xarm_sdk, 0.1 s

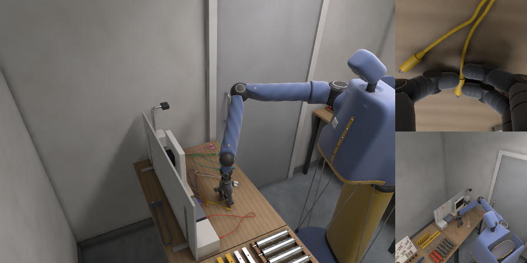R 741 -32 1, -4 -5 -100, 34 -94 3, 2, tips 0 -14 157, 15 10 158, -15 11 159. Base. Camera 956 1218 1389, -3 -83 -56, -100 6 -3
arm.set_servo_cartesian([740.7, -31.5, 1.0, 178.2, 3.0, 19.6])
arm.set_gripper_position(10)
arm.move_thumb(0.0, -13.7, 157.0)
arm.move_index(15.2, 10.1, 158.5)
arm.move_middle(-15.2, 11.1, 159.3)
base.move(0.0, 0.0, 0.0)

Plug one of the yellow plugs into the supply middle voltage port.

arm.set_servo_cartesian([740.0, -32.0, -1.5, 178.2, 3.2, 19.6])
arm.set_gripper_position(0)
arm.move_thumb(0.0, 1.2, 148.0)
arm.move_index(15.2, -1.9, 152.5)
arm.move_middle(-15.2, -2.9, 152.2)
